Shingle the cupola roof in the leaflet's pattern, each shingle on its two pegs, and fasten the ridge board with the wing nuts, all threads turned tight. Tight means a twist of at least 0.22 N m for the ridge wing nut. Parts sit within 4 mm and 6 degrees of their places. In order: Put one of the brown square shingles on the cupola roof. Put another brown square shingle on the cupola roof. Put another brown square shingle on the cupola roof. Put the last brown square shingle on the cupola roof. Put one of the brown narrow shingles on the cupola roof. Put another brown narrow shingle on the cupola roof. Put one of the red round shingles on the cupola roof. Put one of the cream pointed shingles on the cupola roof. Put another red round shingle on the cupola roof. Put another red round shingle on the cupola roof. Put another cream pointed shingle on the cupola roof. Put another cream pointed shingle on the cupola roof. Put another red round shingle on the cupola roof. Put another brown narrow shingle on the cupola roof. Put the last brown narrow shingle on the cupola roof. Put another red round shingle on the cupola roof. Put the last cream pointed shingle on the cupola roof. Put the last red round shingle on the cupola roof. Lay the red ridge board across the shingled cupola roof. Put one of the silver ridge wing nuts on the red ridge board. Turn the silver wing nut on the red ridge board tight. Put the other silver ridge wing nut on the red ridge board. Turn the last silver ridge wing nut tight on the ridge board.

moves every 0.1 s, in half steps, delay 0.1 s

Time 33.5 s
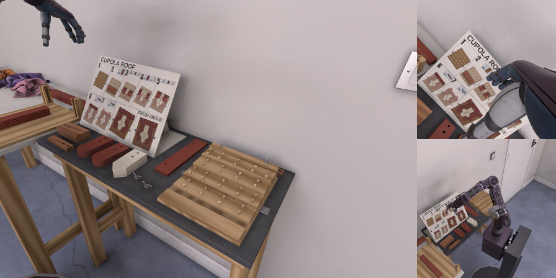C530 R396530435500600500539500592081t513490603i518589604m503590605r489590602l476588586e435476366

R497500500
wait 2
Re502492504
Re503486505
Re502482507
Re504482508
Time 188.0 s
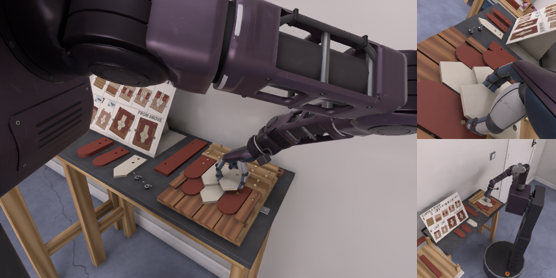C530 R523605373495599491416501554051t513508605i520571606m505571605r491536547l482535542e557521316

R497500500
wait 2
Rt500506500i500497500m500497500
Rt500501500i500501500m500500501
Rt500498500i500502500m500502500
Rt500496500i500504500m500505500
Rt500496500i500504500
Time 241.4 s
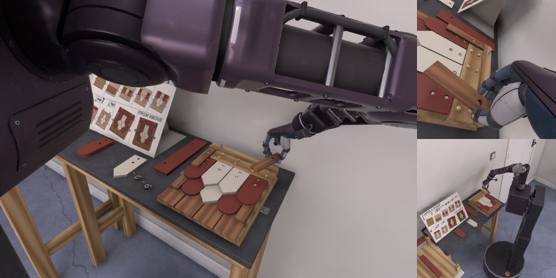C530 R552591384497600498436500577022t513521605i521554606m506555605r491536547l481536543e558516312

R491548495500464500500
R493538498498470501500
R496520498498480501500
R497508500
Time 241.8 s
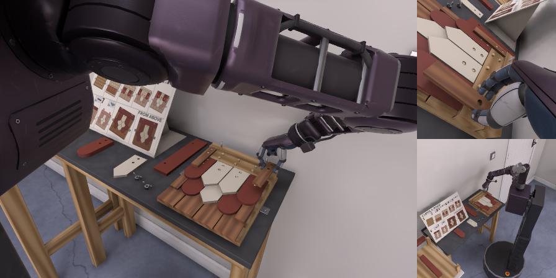C530 R551600384497600497418499558022t513521605i521554606m506555605r491536547l481536543e556523320

hold
hold
hold
R497504500500500497500
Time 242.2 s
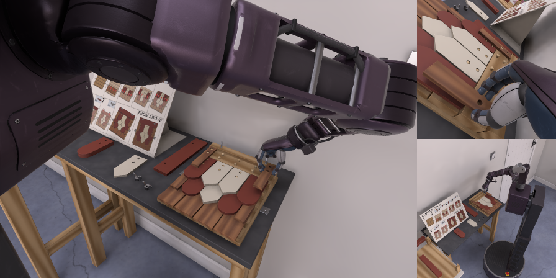C530 R551601384497600496416499554022t513521605i521554606m506555605r491536547l481536543e555524321

R496512501499500496500
R496512501t501514497i498491498m499496499
R498510501
R498508501
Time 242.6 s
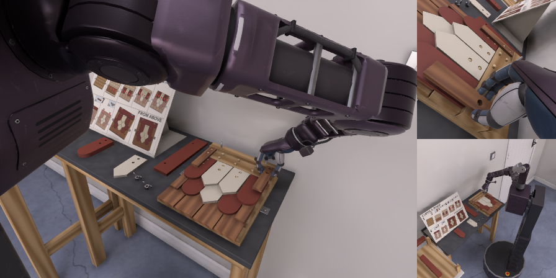C530 R551603384499600496416501554022t513521605i521555606m505555605r491536547l481536543e555524322

R497508500
hold
R499502498
R499502498
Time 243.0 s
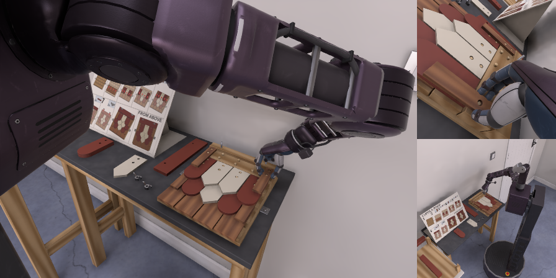C530 R551604384499600496416501554022t513521605i520555606m505556605r491536547l481536543e555525322

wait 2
R497498500
hold
Rt501507499i499495499m500497499
Rt500501500i500500501m500499500
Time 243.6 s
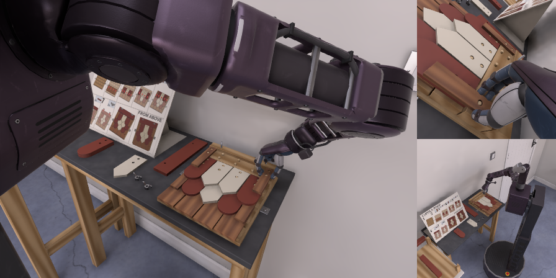C530 R551605384499600496416501554022t513521605i520555606m505556605r491536547l481536543e555526322

Rt500498500i500502500m500502500
Rt500496500i500504500m500505500
Rt500491499i500513498m500511499r500500501l500500501
Rt500482499i499522498m500519500r501497503l501498504
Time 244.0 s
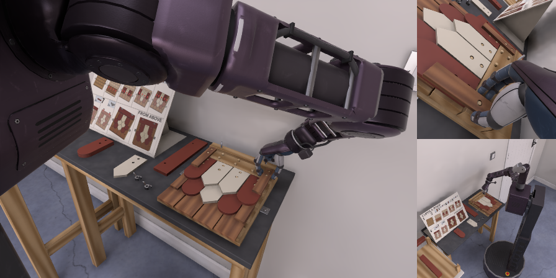C530 R551605384499600496416501554028t512518605i520558607m505559605r491536547l481536543e555526322

Rt500486500i499517499r500498505l500499503
Rm500509500r500499503l501498504
Rr500500502l500499503
Ri500503500r500500502
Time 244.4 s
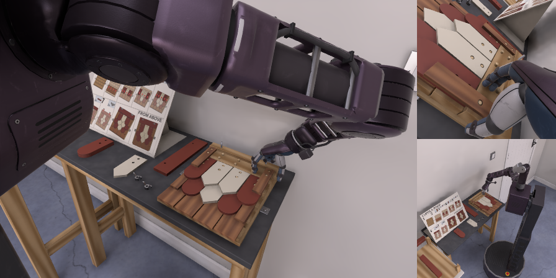C530 R551605383499600496416501554060t512502605i520574606m505576605r491534551l482533547e555526322

Ri500503500l500499502
Ri500504500r500500502l500500501
R498494501i500504499r500500502l501500501
R498482501i500505499
R488474504r500500502
